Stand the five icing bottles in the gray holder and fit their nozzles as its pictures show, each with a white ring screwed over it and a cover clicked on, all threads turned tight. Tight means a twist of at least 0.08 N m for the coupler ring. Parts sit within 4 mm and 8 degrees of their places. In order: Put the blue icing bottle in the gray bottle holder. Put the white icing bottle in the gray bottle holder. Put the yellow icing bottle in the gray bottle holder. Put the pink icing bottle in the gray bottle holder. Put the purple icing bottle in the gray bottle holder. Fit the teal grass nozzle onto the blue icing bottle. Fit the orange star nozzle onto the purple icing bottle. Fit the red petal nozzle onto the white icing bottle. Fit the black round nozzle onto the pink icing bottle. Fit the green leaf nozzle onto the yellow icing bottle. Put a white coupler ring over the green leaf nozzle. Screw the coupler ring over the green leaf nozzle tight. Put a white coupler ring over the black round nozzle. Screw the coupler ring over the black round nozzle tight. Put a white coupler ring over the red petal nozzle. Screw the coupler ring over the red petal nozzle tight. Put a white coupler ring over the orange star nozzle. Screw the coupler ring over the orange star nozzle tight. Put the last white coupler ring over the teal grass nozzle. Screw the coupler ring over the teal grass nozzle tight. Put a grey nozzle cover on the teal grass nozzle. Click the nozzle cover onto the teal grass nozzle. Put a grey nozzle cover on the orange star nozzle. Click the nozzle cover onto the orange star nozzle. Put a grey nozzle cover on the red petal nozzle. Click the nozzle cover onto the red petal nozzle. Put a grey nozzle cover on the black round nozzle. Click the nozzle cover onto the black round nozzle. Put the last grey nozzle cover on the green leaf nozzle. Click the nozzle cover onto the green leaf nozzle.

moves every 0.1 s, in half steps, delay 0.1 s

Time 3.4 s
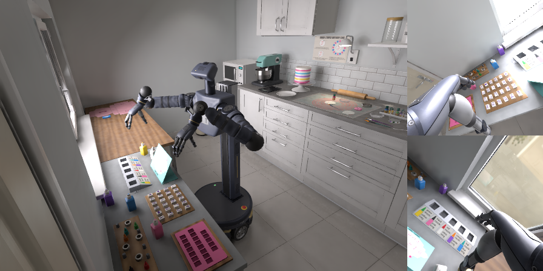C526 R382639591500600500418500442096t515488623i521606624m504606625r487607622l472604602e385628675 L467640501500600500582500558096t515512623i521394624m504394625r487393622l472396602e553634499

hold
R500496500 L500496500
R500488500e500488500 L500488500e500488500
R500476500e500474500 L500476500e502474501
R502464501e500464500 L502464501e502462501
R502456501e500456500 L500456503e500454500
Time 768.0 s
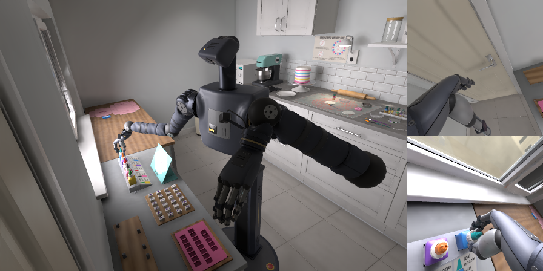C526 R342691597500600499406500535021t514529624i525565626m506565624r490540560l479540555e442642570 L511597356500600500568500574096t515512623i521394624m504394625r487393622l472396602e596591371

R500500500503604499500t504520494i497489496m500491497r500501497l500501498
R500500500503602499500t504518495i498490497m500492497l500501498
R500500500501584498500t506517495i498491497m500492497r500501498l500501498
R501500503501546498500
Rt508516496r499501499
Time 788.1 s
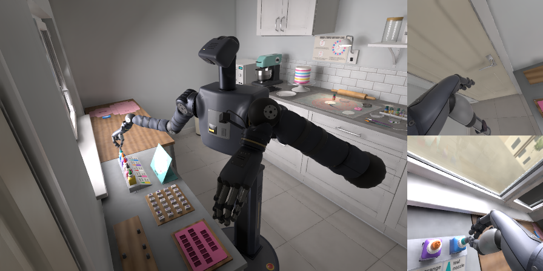C526 R342677597493600500401493508001t515538624i524555625m506553625r490540566l479539560e445639575 L511597356500600500568500574096t515512623i521394624m504394625r487393622l472396602e596591371

Rt500503500i500496500
R500504500t500503500
R500512500i500499500
R500518500t500504498i499497499m500497498r500500499l500500499
R502522501t501510496i498494498m500495497r500500497l500500498
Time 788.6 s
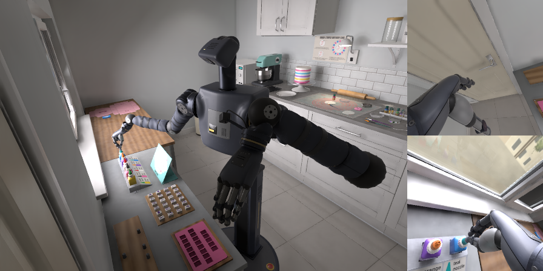C526 R341678597493600501401493507000t515541624i524551626m506551626r490540566l479539560e445640575 L511597356500600500568500574096t515512623i521394624m504394625r487393622l472396602e596591371

R502528501t502515494i498491497m499492496l501500497
R502530501t501512496i498493497r500500497
Rt501506498i499496498m500495498r500500497l501501497
R500520500t501503500i499497499m501497499
R499508502r500501498
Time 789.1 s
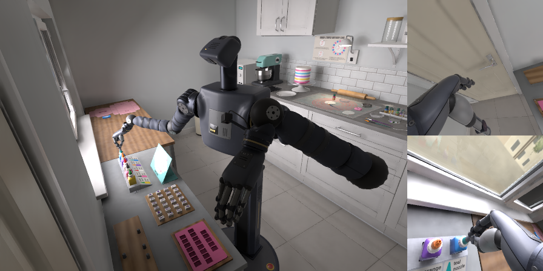C526 R342679597492600501401492507000t515544623i524550625m506549625r490540562l479540556e445640574 L512597355500600500568500574096t515512623i521394624m504394625r487393622l472396602e596591371

R497500501t500504499
R500494500t500506498i498495498m499497498
R503494499t501508497i498495498m499496498r500501499l500500499
Rt501510496m499495497r500501498l500501498
Rt501510496i498494497
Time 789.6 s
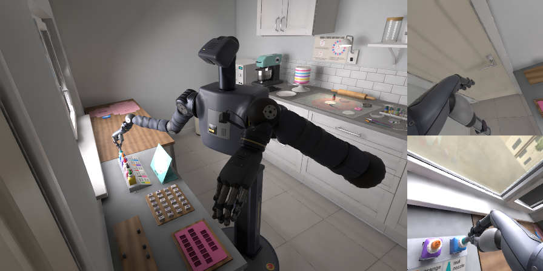C526 R342678597493600500400493507000t515543624i524550625m506549625r490541560l479540555e445640575 L511597356500600500568500574096t515512623i521394624m504394625r487393622l472396602e596591371

R500498500t501511496i498493497m500494497r500501498
Rt501511496l500500499
R502500501t501505498i499498499m500499498r500500501l501500501
R504500500t500495500i501509501m500507500r500498504l500500503
R503502499t500488501i502512500m500513501r500500504l500498505
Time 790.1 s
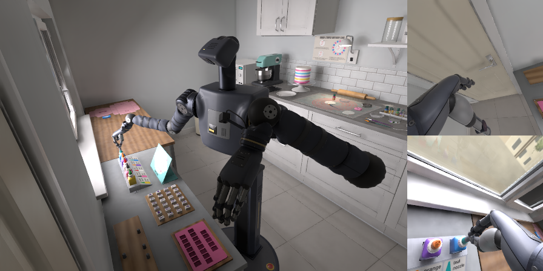C526 R342678597493600500401493507000t515543623i524551625m507550625r490542559l479541553e445640575 L511597356500600500568500574096t515512623i521394624m504394625r487393622l472396602e596591371

R500504500t499487501i501511501m500512501r500500504l500499503
R500506500i500507500r500501503
R500510500r500500502l500500502
R500516500i499501499r500500502
R501520498r500499501
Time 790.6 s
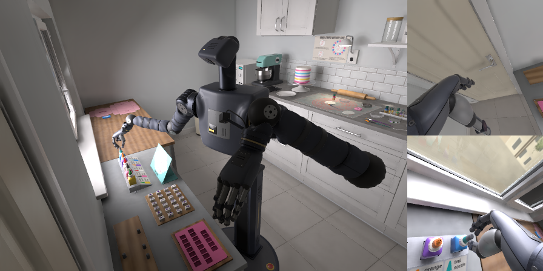C526 R342680597493600500401493507017t515531624i524563626m506563626r490542564l478540558e445640575 L511597356500600500568500574096t515512623i521394624m504394625r487393622l472396602e596591371

Rr500499501l501500501
R500504500
Rr500499501
hold
Rt500503500i500497500m500495500
R500500500500502500500t500504500i500496500
Ri500496500m500494499
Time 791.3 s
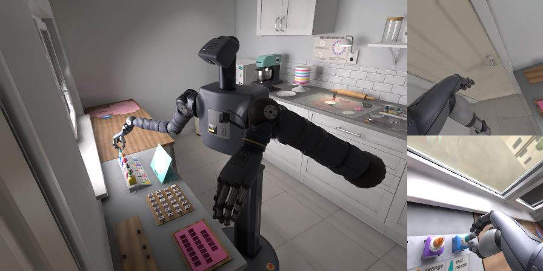C526 R342682597493600500401493507017t515531624i524563625m506562626r490540566l479539559e445641574 L511597356500600500568500574096t515512623i521394624m504394625r487393622l472396602e596591371

Rt500504500i500496500
Rt500504500i500496500m500498500
R500498500500498500500t500501500i499500500m500499500
R500496500t501504498i499499499m500497499r500500498l500500499
R502490501t501507498i499498499m499496498r500500497l500500497
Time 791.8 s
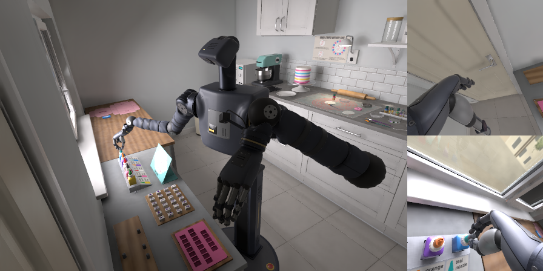C526 R342682597493600500401493508008t515535625i524558626m507558626r490540566l479539559e445641574 L511597356500600500568500574096t515512623i521394624m504394625r487393622l472396602e596591371

R500486500t501507498i500497499
Rt501507498i500496499m500495498r500500497
Ri500495499r500500497l501501498
Rt500507498l501501498
Rr500500497l501501498
